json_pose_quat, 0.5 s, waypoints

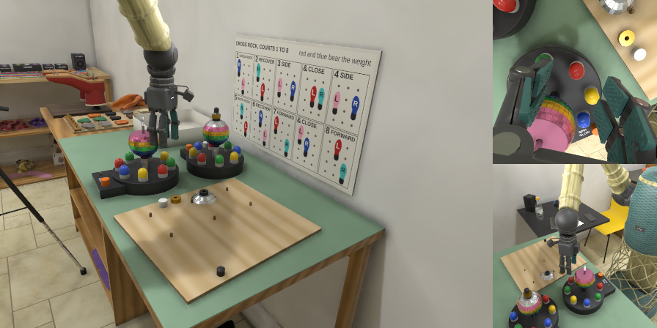R 699 -61 985, 0 1 -100, -86 -51 -1, 60. Camera 214 -872 1305, 66 64 -39, 71 -70 5
{"arm": {"position": [0.699, -0.061, 0.985], "rotation": [0.005, -0.870, 0.493, 0.001], "gripper": 0.060}}

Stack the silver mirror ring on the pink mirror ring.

{"arm": {"position": [0.736, -0.199, 0.907], "rotation": [0.004, -0.964, 0.265, -0.002], "gripper": 0.043}}
